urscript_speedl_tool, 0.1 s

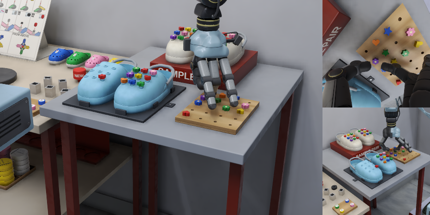R 126 504 1274, 0 100 0, 30 0 -96, 24, tips 0 -25 158, 30 124 157, 0 23 160, -30 125 157. Camera 1386, 1 40 92, 100 -1 0

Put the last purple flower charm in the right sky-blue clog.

speedl(in_tool([0.001, -0.001, 0.031, 0.00, 0.00, 0.00]), a=5)
rq_move(214)
set_thumb([0.000, 0.000, 0.000])
set_index([0.000, 0.000, 0.000])
set_middle([0.000, 0.000, 0.000])
set_ring([0.000, 0.000, 0.000])
